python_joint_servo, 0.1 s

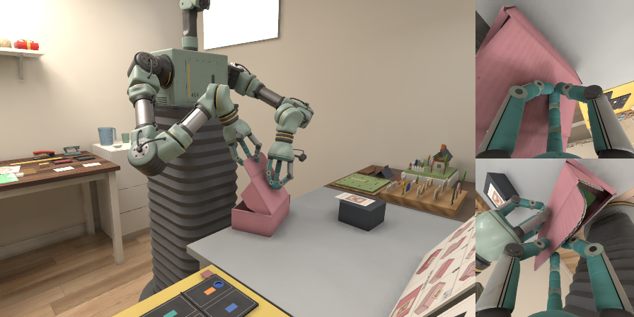R joints 37 22 -42 131 99 -130 -83, 404 -34 1017, 21 43 -88, -89 -28 -36, 19, tips 0 -17 147, 16 9 147, -15 9 147. L joints 61 23 -76 98 94 -92 -74, 480 5 933, 4 -30 -95, 99 14 0, 0, tips 0 10 143, 8 -5 143, -3 -2 144. Torso joints 490. Base. Camera 1034 -722 1236, -69 69 -22, 70 71 1
right.servo_j([0.638, 0.389, -0.724, 2.286, 1.732, -2.278, -1.446])
right.gripper.move(0.019)
right.move_thumb(0.000, -0.017, 0.147)
right.move_index(0.016, 0.009, 0.147)
right.move_middle(-0.015, 0.009, 0.147)
left.servo_j([1.056, 0.394, -1.328, 1.703, 1.646, -1.611, -1.300])
left.gripper.move(0.000)
left.move_thumb(0.000, 0.010, 0.143)
left.move_index(0.008, -0.005, 0.143)
left.move_middle(-0.003, -0.002, 0.144)
torso.move(0.490)
base.move(0.000, 0.000, 0.000)

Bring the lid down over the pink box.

right.gripper.move(0.010)
right.move_thumb(0.000, -0.012, 0.147)
right.move_index(0.012, 0.007, 0.147)
right.move_middle(-0.010, 0.006, 0.147)
left.servo_j([1.056, 0.394, -1.328, 1.704, 1.645, -1.611, -1.299])
left.gripper.move(0.015)
left.move_thumb(0.000, -0.009, 0.131)
left.move_index(-0.015, 0.006, 0.124)
left.move_middle(0.021, 0.010, 0.122)
